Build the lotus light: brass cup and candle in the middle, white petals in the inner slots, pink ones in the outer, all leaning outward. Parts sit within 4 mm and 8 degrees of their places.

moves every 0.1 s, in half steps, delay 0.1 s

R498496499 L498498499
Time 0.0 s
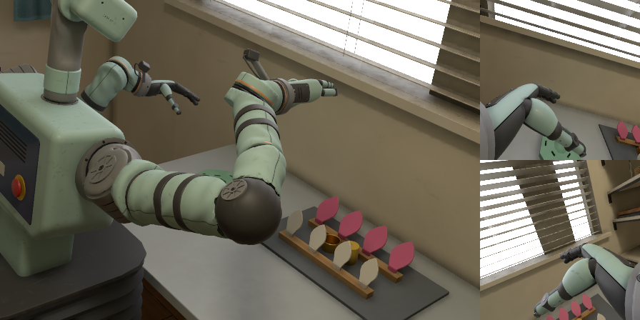C527 R542616556512538592598483495080t513490603i518589604m503590605e513620444 L481672655579550464458499409081t513510603i518411604m503411605e390706636

R497490498 L498490499e486484512
R495474496501500498500e503484500 L496472499501500498500e463450530
R492456497e502468501 L494456498e451424536
R492446497e499456502 L494448498e455412534
R496448499e499450502 L496448499e463412530
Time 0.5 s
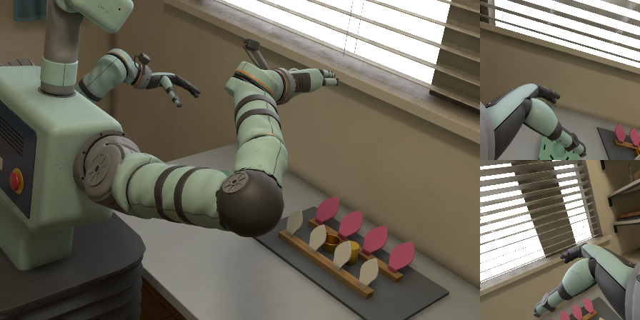C527 R542609555512537592598482495080t513490603i518589604m503590605e513617444 L481665655579549464459500409081t513510603i518411604m503411605e383697642

R500454500e496446502 L499454502e471420523
R502466501e494448501 L502466501e473430513
R503484502499500502500e496458499 L500484500499500502500e475446507
Re499480502 L499498502e485472504
Le495492504
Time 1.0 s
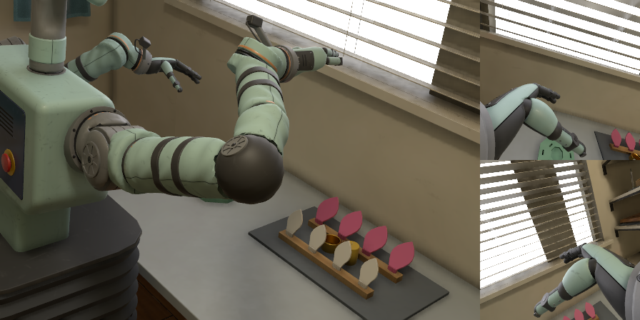C527 R542601556511537592598483495080t513490603i518589604m503590605e511603444 L481656655579550464459499409081t513510603i518411604m503411605e375676647

hold
L498494499
hold
B500500497
B499499489
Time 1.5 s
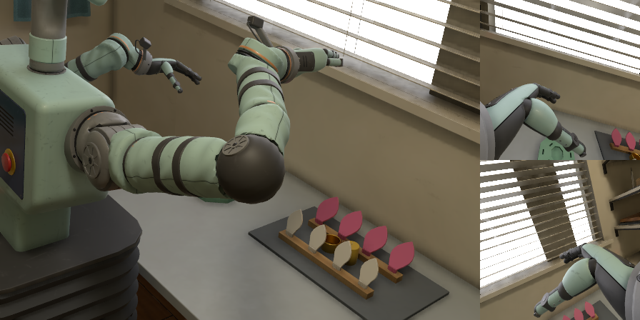C527 R543601556511538592598483495080t513490603i518589604m503590605e512603444 L481657655579550464458499409081t513510603i518411604m503411605e374675647

B499498477
B498498466
B498497456
B497496446
B497496438
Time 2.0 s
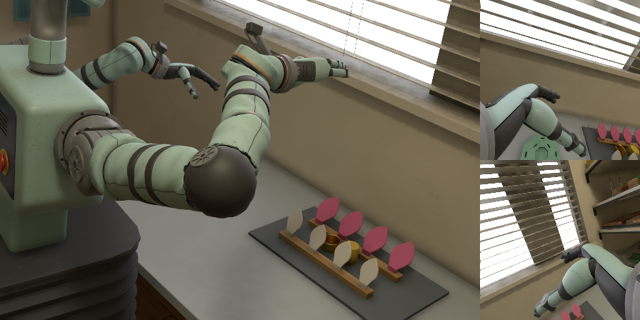C527 R544601539522538590597483483080t513490603i518589604m503590605e502603434 L495657645574550454448499415081t513510603i518411604m503411605e385675650

B496496432
B496495428
B496495424
B496495423
B495495423
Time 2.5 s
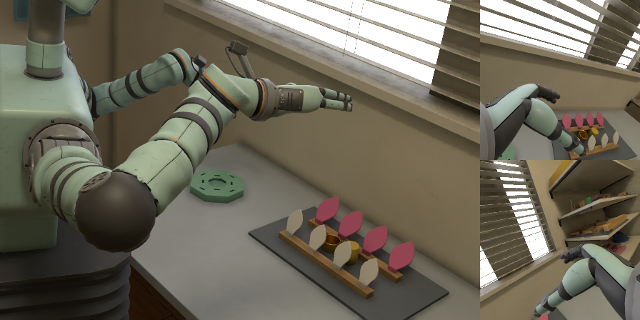C527 R540601501546538581589483458080t513490603i518589604m503590605e472604412 L521657617559550436427499432081t513510603i518411604m503411605e416675651

B495495425
B496495429
B497496435
B497496442
B497497450
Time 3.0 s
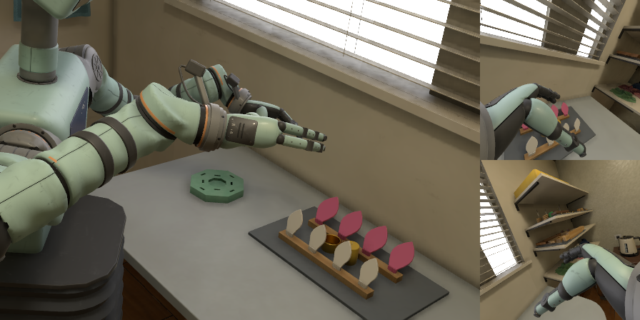C527 R526601466566537565574483435080t513490603i518589604m503590605e436603398 L539657582540550423411499454081t513510603i518411604m503411605e447675643

B498497460
B499498470
B499499481
B499500491
B501500491
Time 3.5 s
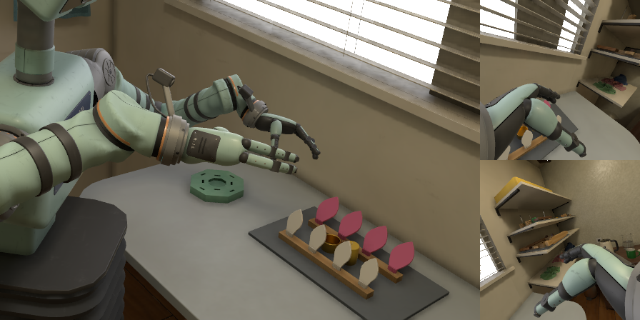C527 R517601452573538557566483427080t513490603i518589604m503590605e417603395 L544657566530550419406499465081t513510603i518411604m503411605e462675636

B502501479
B504502463
B505502450
B507502440
B507503433
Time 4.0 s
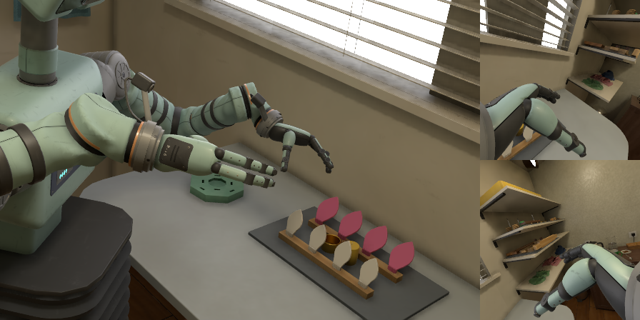C527 R508601440580538547556483419080t513490603i518589604m503590605e404603396 L549657550519550415403499477081t513510603i518411604m503411605e475675631

B507503430
B507503431
B507502437
B506502446
B504502458
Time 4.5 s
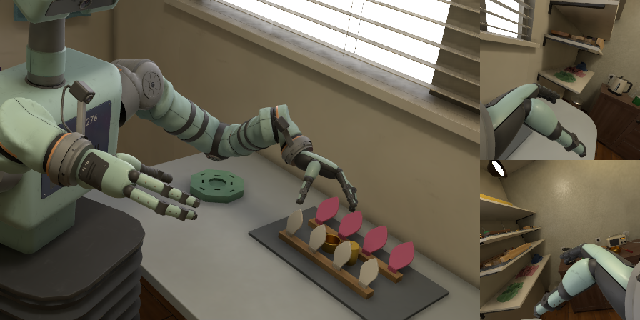C527 R488601420589538526534483408080t513490603i518589604m503590605e375604403 L555657516498550413400499502081t513510603i518411604m503411605e503675613

B503501472
B501501488
hold
hold
hold
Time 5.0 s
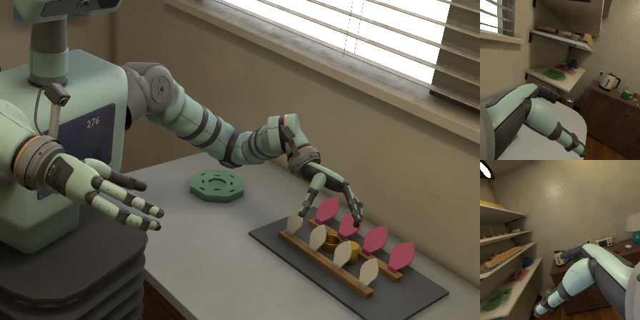C527 R481601416591538520528483405080t513490603i518589604m503590605e366604408 L555657506492550414400499509081t513510603i518411604m503411605e512675605

hold
hold
L517510530506488499500t500495501i500505501m500505500
L535524563513472500500t500490501i500510501m500511500
L543532579522454501500t500494501i500504501m500503500
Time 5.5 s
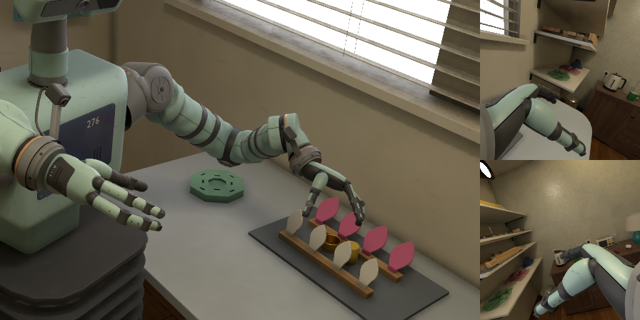C527 R481601415591538520528483405080t513490603i518589604m503590605e366603408 L558659511497552415400499502081t513508604i518414605m503413605e511675607

L544534585529438504500t500487502i500508501m500505500
L541534585531432508500t500497500i500503500m500503500
L537534587532430511500t500495500i500503500m500503500
L533534589531430515500t500486500i500508501m500505500
L531532593529430519500t500503500i500498500m500501500e504538438
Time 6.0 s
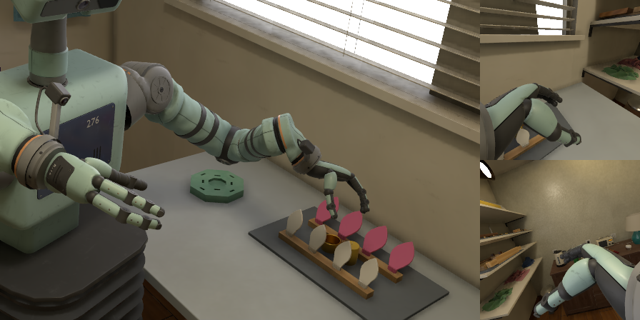C527 R481601416591538520528483406080t513490603i518589604m503590605e366603408 L570669535535573441415499447063t513497605i518422606m503420605e510675608

L528532593526430522500t500494500i500505500m500504500e482574390
L523534594522430524500t500508499i500497499m500500499e468582355
L516536596520430527500i500498499m500499500e468560347
L508538598516430532500m500499500e482528363
L502540598512430534500e499502387
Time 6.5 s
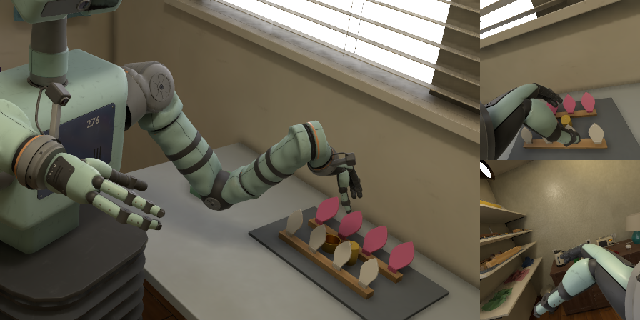C527 R481601416591538520528483405080t513490603i518589604m503590605e366603408 L577679562540590483464498407062t513497605i518423606m503422605e505690580

L499540599509430532500e513484412
L496544596506438529500e522476444
L495548588501448526500e523476472
L500556557501466516500e510490490
L502556524502484507500
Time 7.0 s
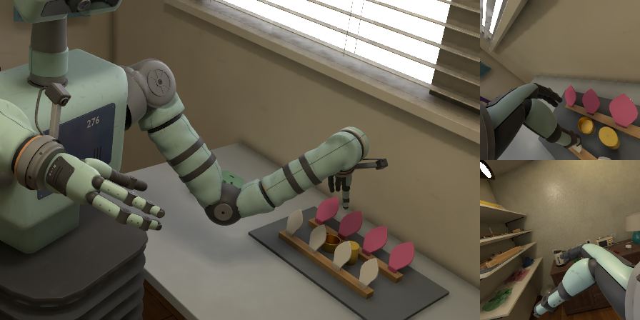C527 R481601416591538520528483406080t513490603i518589604m503590605e366603408 L576692587517599502519499402064t513499605i518422605m503422605e508687560

L501536506
hold
hold
hold
hold
hold
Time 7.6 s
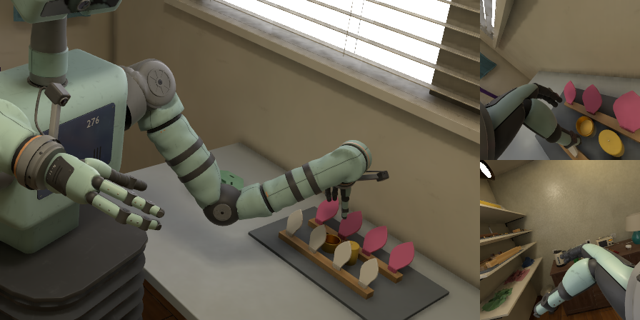C527 R481601416591538520528483406080t513490603i518589604m503590605e366603408 L577699589515599504523501403064t513499605i518422605m503422605e508688561

L498496503
hold
L499496502
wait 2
L497524508
L495552514
L495562516
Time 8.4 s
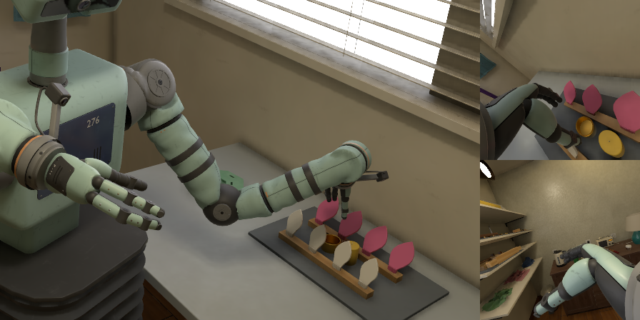C527 R481601416591538520528483406080t513490603i518589604m503590605e366603408 L577701589515599504523501403064t513499605i518422605m503422605e507688562

L497562515498500499500
L500558510
L502550504e491508526
L502542501
L500538503
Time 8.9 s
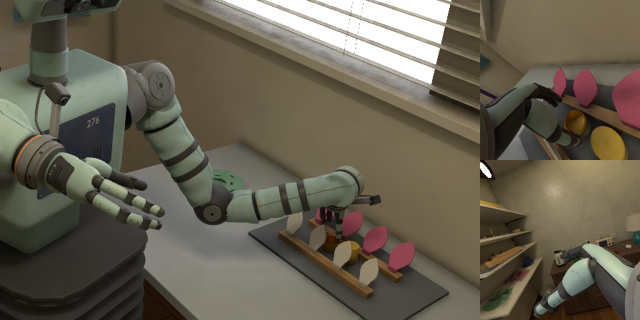C527 R481601416591538520528483406080t513490603i518589604m503590605e366603408 L577718592515599504523500403064t513499605i518422605m503422605e502692568

L500530503
L502522501
L500512500
L499502502
hold
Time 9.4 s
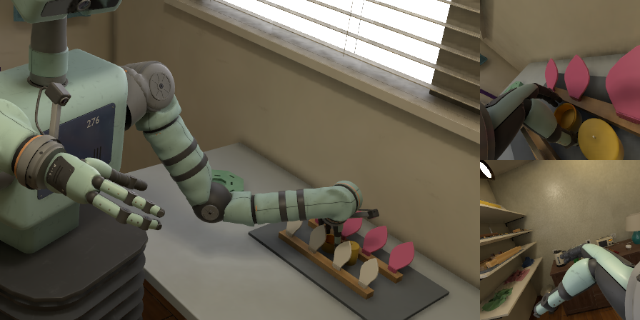C527 R481601416591538520528483406080t513490603i518589604m503590605e366603408 L577726592515599504523500403064t513499605i518422605m503422605e502693571

hold
hold
Lt500497500i500504500m500505500
Lt500491500i500510500m500510500
Lt500489500i500512500m500512500
Lt500489500i500512500m500512500
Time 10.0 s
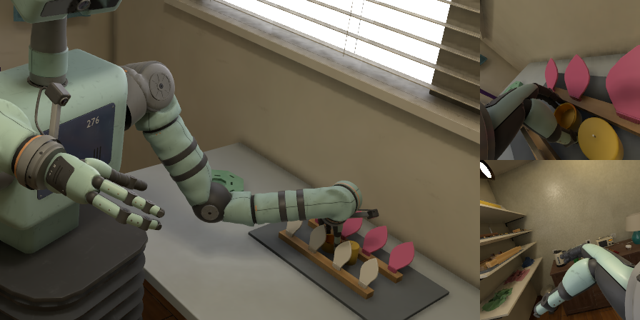C527 R481601416591538520528483406080t513490603i518589604m503590605e366603408 L577726592516599504523500403053t513494605i518428605m504429605e502693571

Lt500491500i500505500m500505500
Lt500501500i500501500m500499500
Lt500495499i500503499m500501499
Lt501489499i500507499m500503499
L499494502t501486498i500508499m500505499
L499484502
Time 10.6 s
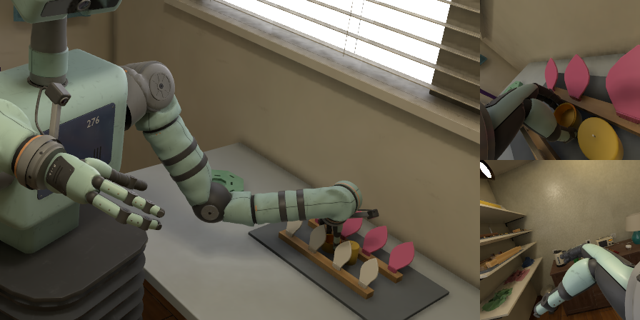C527 R481601416591538520528483406080t513490603i518589604m503590605e366603408 L577726592516599504523500403043t513489605i518434605m503434605e502693571

L500474500t501486498i499510499m500506499
L498468499
L497460500
L499454502
L499460502
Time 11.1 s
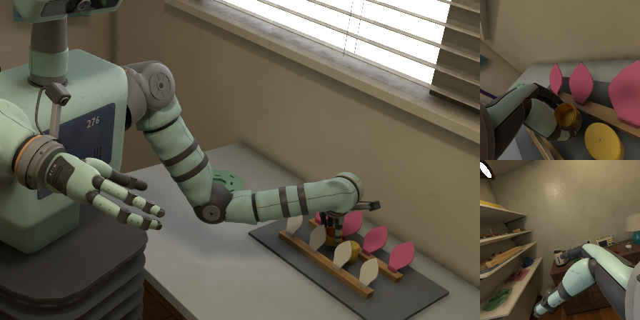C527 R481601416591538520528483406080t513490603i518589604m503590605e366603408 L577719592516599504523500403041t513489605i518435605m503435605e502692569

L499478502
hold
hold
L488472516
L477452535500496500500
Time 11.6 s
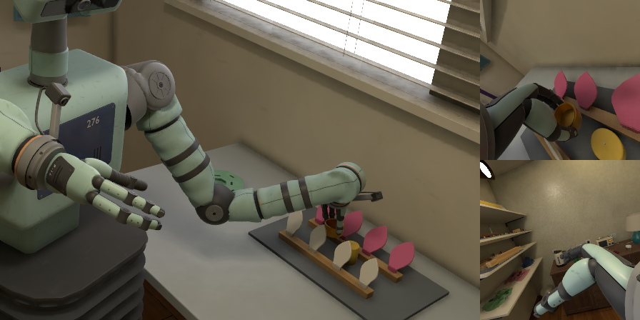C527 R481601416591538520528483406080t513490603i518589604m503590605e366603408 L577714592516599504523500403041t513489605i518435605m503435605e504691567

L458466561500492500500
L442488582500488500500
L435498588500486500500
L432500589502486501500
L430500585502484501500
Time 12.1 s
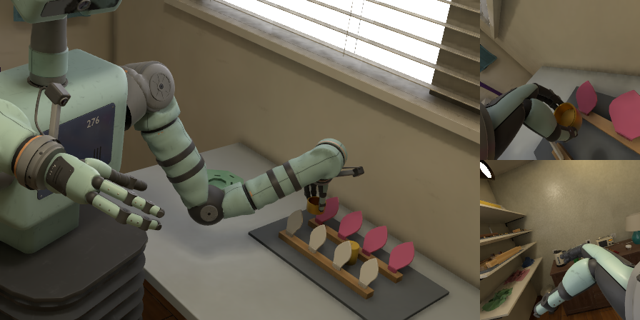C527 R481601416591538520528483406080t513490603i518589604m503590605e366603408 L565708609516599504530499405041t513489605i518435605m503435605e498695571

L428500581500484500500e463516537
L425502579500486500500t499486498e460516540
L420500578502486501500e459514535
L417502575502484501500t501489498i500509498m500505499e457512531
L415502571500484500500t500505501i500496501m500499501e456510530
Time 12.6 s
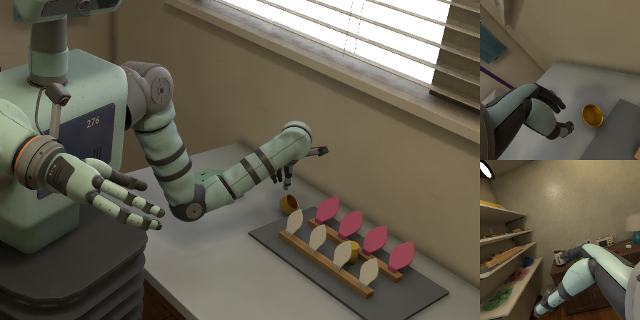C527 R481601416591538520528483406080t513490603i518589604m503590605e366603408 L545709631515599507543500410024t512477603i517443604m503440604e487700581

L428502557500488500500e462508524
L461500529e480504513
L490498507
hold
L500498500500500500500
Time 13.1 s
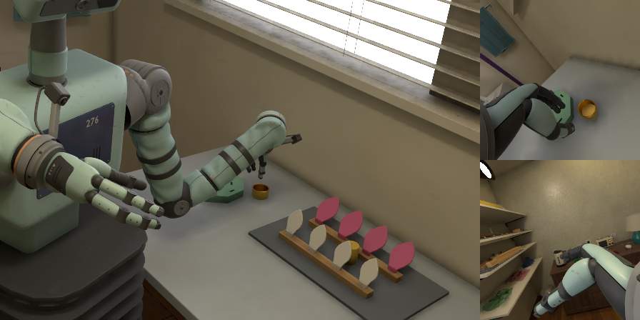C527 R481601416591538520528483406080t513490603i518589604m503590605e366603408 L530709643514599508551500414030t512482604i517439605m503439605e479701585

L497498508502506494500t500506500i500494500m500494500
L495498521509516484500t500512500i500489500m500488500
L494496525511522478500t500516500i500484500m500484500
L494498525511524476500
L494498525509526474500m500494500
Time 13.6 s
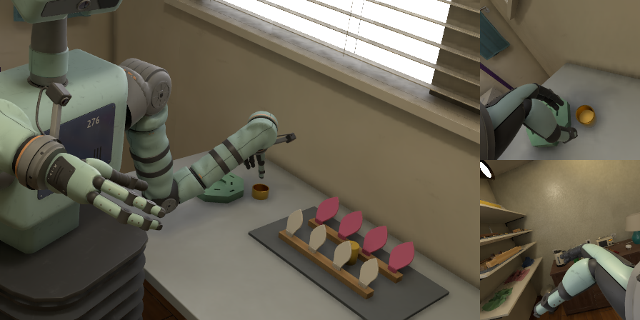C527 R481601416591538520528483406080t513490603i518589604m503590605e366603408 L530709646524596511542500409051t512492604i517429606m503428605e470702591

L495498524509526474500e408482554
L500510520505520479500e424480546
L504526518502512487500
L504526511500506493500
L502512504
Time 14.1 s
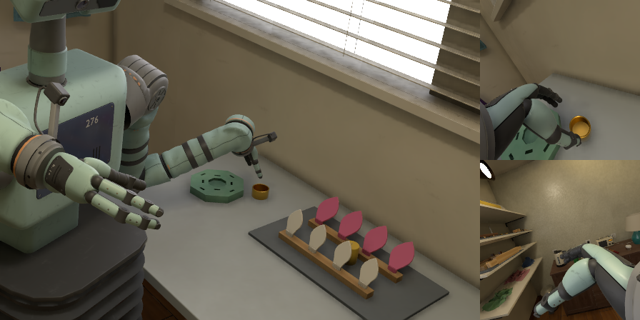C527 R481601416591538520528483406080t513490603i518589604m503590605e366603408 L531712652544589511524500403064t512499604i517422605m503422605e450698603

hold
hold
L502500501
L509520502
L515542503501502498500
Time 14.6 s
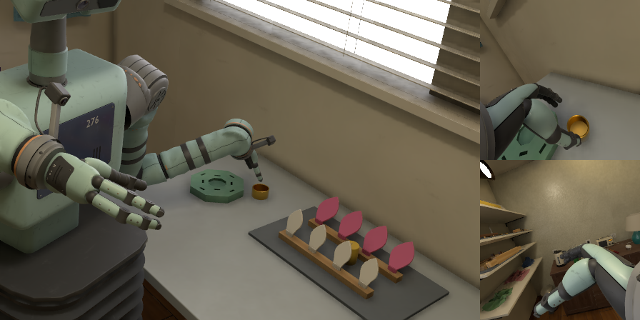C527 R481601416591538520528483406080t513490603i518589604m503590605e366603408 L531714652545588511523500403064t512499604i517422605m503422605e449698603

L515548503
L512542504500500500500
L509534502e504498505
L507526500
L504514501
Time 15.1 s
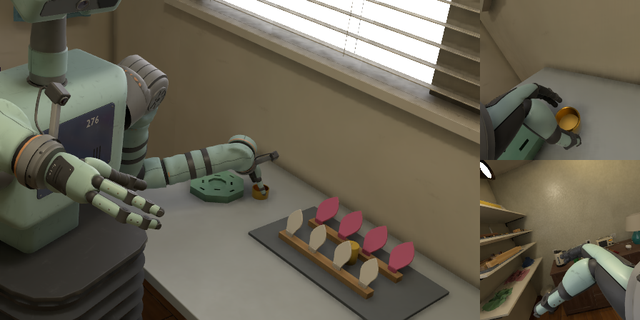C527 R481601416591538520528483406080t513490603i518589604m503590605e366603408 L535726653546588511522500403064t512499604i517422605m503422605e449698604

hold
hold
hold
Lt500493500i500505500m500506500
Lt500487500i500510500m500511500
Lt500487500i500511500m500512500
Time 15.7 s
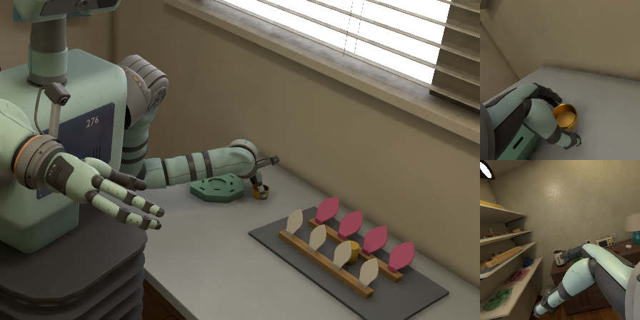C527 R481601416591538520528483406080t513490603i518589604m503590605e366603408 L536728653546588511522500403062t512498604i517423605m503424605e450698604

Lt500489500i500511500m500511500
Lt500501500i500504500m500502500
Lt501498500i500501500
Lt501492499i500503499m500501499
Lt501486498i500506499m500503499
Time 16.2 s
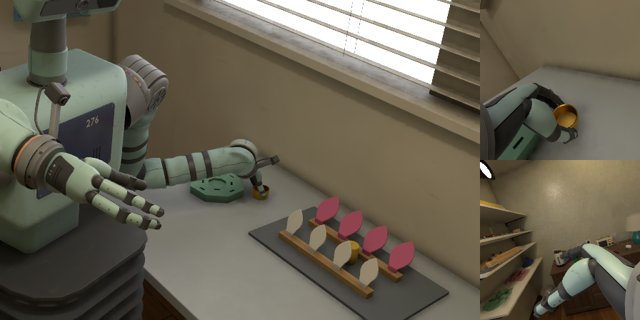C527 R481601416591538520528483406080t513490603i518589604m503590605e366603408 L536728653546588511522500403044t512490604i517433606m503433606e450698604

L499492502t501486498i500507499m500504499
L499482502t501486498i500509499m500506499
L500474500
L500466500
L500460500t500486498i500509499
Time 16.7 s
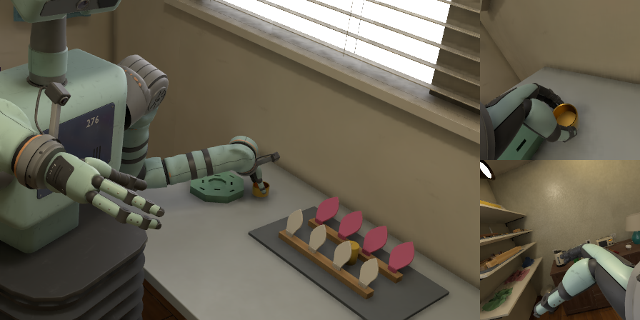C527 R481601416591538520528483406080t513490603i518589604m503590605e366603408 L536725653546588511522500403041t513488604i518433605m503434605e450698604

L499454502e506498505
L497462500e505498506
hold
hold
hold
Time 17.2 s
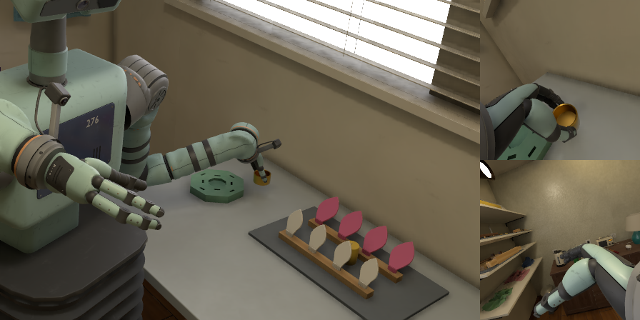C527 R481601416591538520528483406080t513490603i518589604m503590605e366603408 L535716653546588511522500403041t512488604i518434605m503434605e451698605

L490472503500498500500
L474450505500494500500
L444464508499490502500
L418486514499488502500e446498485
L405498517499486502500e431492486
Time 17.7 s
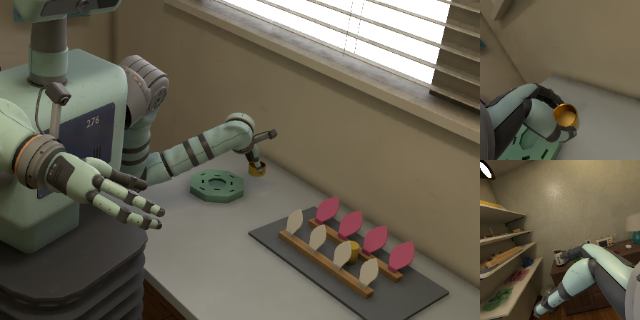C527 R481601416591538520528483406080t513490603i518589604m503590605e366603408 L529710654545588512526500404041t512488604i518434605m503434605e450699603

L405504517499484502500e431490482
L419514515500486503500
L440528510500490503500
L468538506
L490540503500498500500
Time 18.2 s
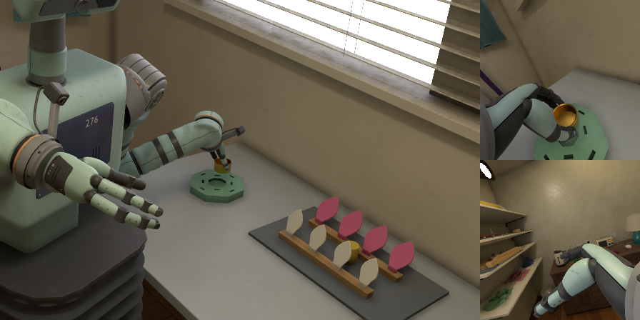C527 R481601416591538520528483406080t513490603i518589604m503590605e366603408 L506713658542589517538500407041t512488604i518434605m503434605e433696598

L499524502
L500506500t502486498i499509499m501506499
hold
hold
L501504498
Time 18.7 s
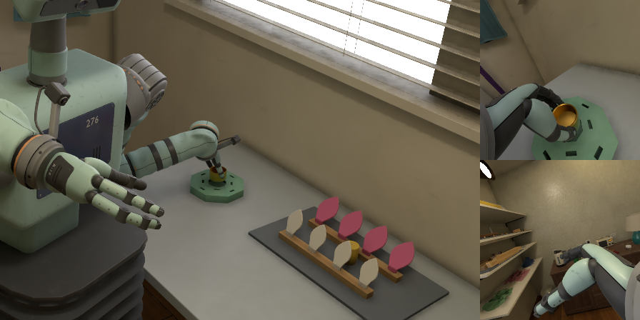C527 R481601416591538520528483406080t513490603i518589604m503590605e366603408 L505719659542589518539500408041t512488604i517434605m503434605e430696596

L502512497
L501512498
L500508500
L500506500
L500506500e496498505
